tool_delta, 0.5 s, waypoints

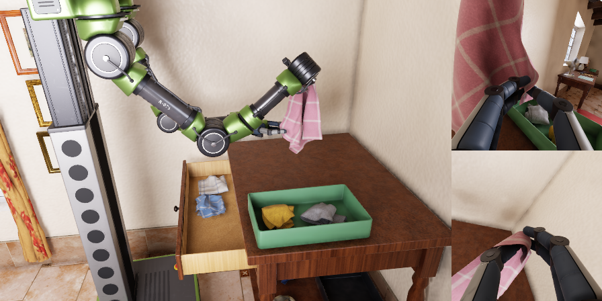R 280 310 1220, 49 14 86, 69 -67 -28, 0, tips 0 -4 145, 12 3 147, -12 3 147. L 195 511 1206, 76 -8 -65, -65 -3 -76, 0, tips 0 4 145, 12 -3 147, -12 -3 147. Base. Camera 1542, -2 43 90, 100 5 0

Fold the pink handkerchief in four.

R490490505506506473500t500531479i500474484m500474484 L511508464513482494500t500469478i500527484m500526484 B500500500
